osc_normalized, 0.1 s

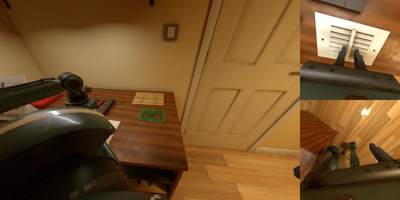R 384 -163 167, 0 0 -100, 0 -100 0, 110. L 128 505 56, 0 0 -100, 59 -81 0, 24. Base. Head 45 34. Camera 92 62 414, 59 59 -56, 71 -71 0

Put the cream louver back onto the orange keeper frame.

[0.000, 0.000, 0.000, 0.000, 0.000, 0.000, -1.00, -0.002, -0.002, -0.042, 0.000, 0.000, 0.000, 0.56, 0.000, 0.000, 0.000, 0.000, 0.000]
